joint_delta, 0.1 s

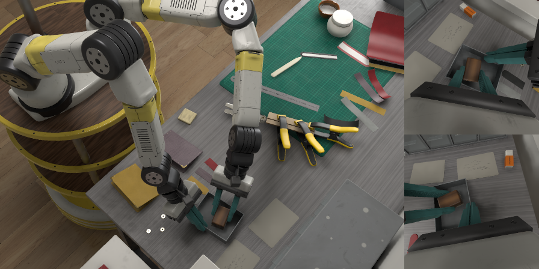R joints -25 54 -26 114 153 20 33, 680 -89 24, 54 7 -84, 13 -99 0, 1. L joints 32 76 57 89 118 -35 -31, 702 -20 26, 17 -51 -84, -94 -33 0, 39. Camera 977 -414 1301, -34 38 -86, 74 67 0

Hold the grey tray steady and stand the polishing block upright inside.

R500501500499500500500499 L499503498498498502500461
